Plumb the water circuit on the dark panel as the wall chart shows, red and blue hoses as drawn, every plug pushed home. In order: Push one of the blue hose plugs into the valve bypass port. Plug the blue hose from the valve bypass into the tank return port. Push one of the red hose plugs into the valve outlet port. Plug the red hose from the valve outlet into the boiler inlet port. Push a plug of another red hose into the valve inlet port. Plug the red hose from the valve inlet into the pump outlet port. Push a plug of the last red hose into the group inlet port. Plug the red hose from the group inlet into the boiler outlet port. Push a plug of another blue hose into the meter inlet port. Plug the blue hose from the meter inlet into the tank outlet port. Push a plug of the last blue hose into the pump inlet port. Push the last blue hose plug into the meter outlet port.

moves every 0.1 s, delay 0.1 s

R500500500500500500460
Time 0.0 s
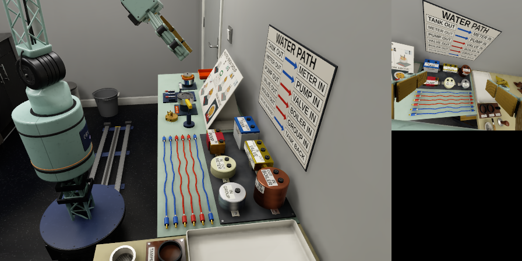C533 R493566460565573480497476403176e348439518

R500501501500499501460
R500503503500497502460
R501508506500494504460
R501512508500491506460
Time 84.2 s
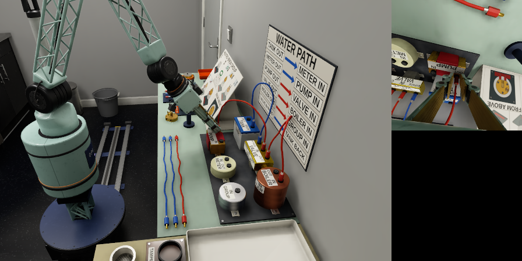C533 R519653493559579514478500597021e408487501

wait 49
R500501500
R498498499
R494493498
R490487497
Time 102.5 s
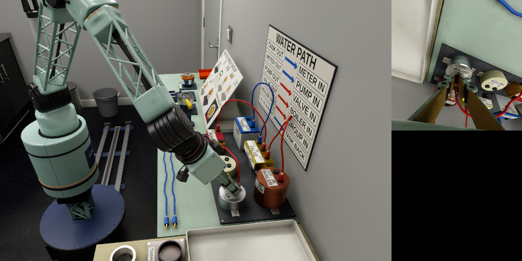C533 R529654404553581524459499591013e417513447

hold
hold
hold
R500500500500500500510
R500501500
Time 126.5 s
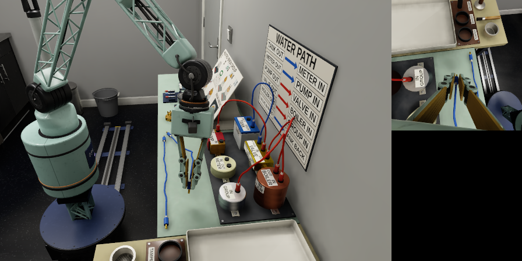C533 R495651409495597476401500517013e417498477

R509493516516504487500
R510494517516505486500
R510493517515506486500
R511493518514507486500
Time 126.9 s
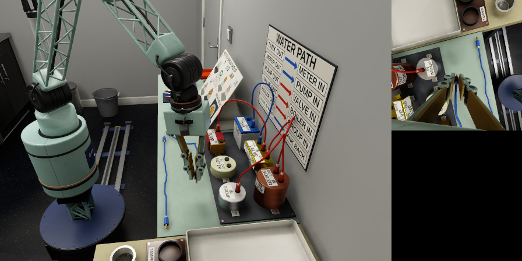C533 R499648416513599496404513525013e410495473

R511493520514508487500
R512493521513509487500
R512493522512511488500
R513493523511512489500
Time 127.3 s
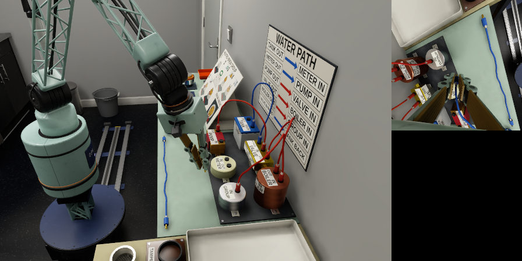C533 R505644425531594510412525539013e404493472

R514494523511514491500
R514495524512515493500
R515496524511515495500
R515496524511515497500
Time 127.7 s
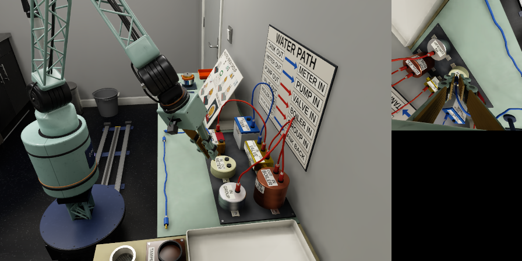C533 R512641434545588516425527561013e402491474

R516497523511516498500
R517498520511516500500
R517500518510516501500
R516504515510516502500
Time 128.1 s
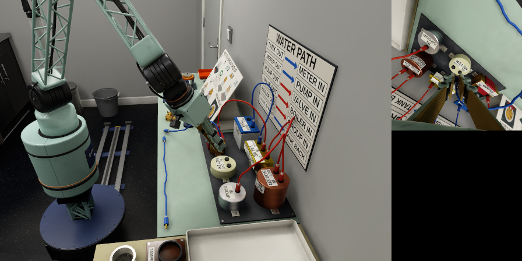C533 R519640444550585517443518580013e403490477

R512507511509516503500
R508510507509514504500
R505512504507513504500
R502511501506510504500
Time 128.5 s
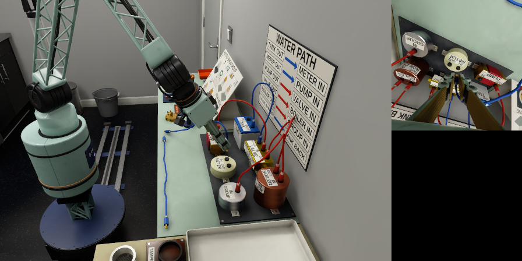C533 R524643448549585517462504592013e407492479

R500508500504507503500
R500504499
R500501500500501500500
hold
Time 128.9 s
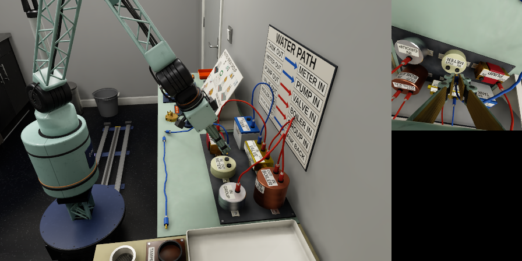C533 R524646448548586517470498595013e410493478

hold
hold
R500501500
R500503500
R500506500
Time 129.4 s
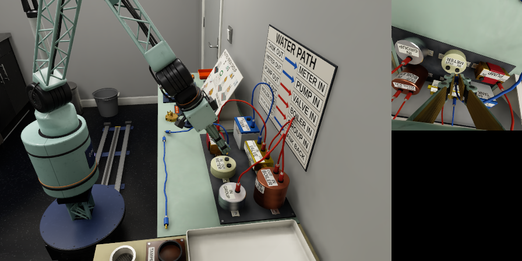C533 R524646448548586517470498595013e410493478

R500506501
R500506501
R500506500
R500506500
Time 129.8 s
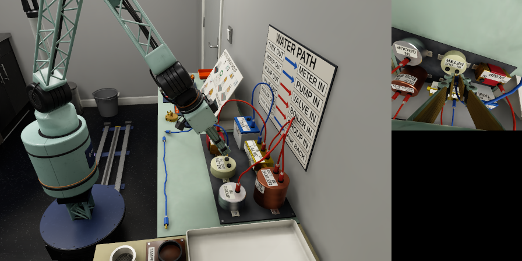C533 R524649448548586517470498595013e411494478

R499506500
R499506500
R500506500501500500500
R500505500
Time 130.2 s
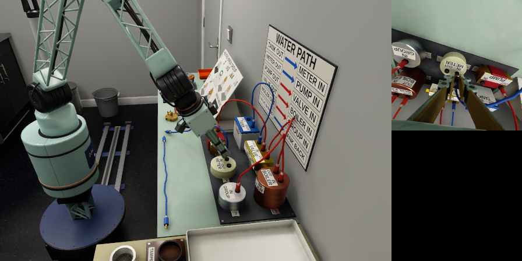C533 R524651448548586517470498595013e412495477

R500505500
R500506500
R500507500
R500508500
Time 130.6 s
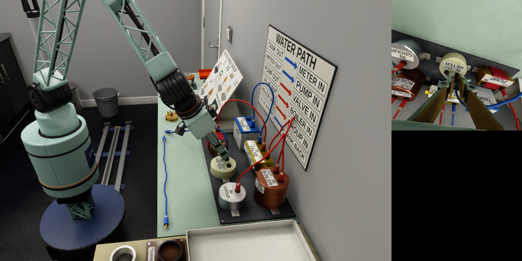C533 R524653448549586518470497595013e413496476

R500508500
R500510501
R500511501
R500512501
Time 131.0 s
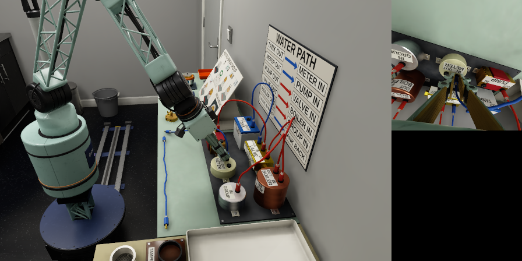C533 R524655448549585518470498595013e414497475

R500512500
R500514500
R500514501
R500501500500500500500
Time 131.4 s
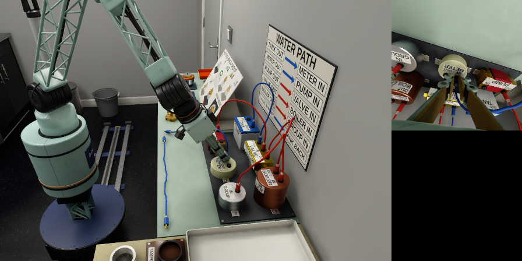C533 R524657448550585518470498595014e415498475

R500500500500500501500
hold
hold
R500501500
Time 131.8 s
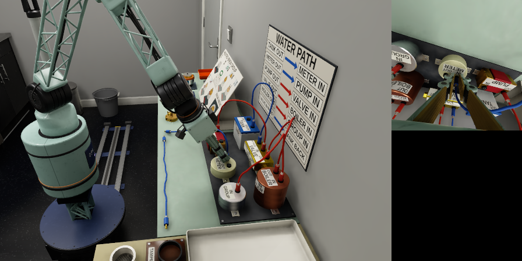C533 R525657448548586518469498595013e415498475

hold
R500501500500500502510
hold
R500501500500500500500
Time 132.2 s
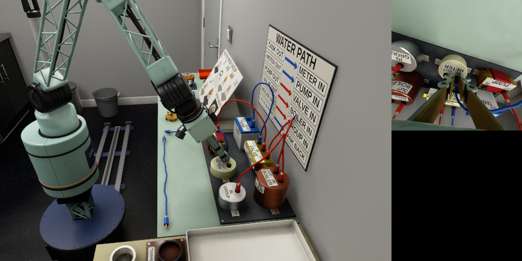C533 R525657448548586517470498595013e415498475

R500501500
hold
hold
hold
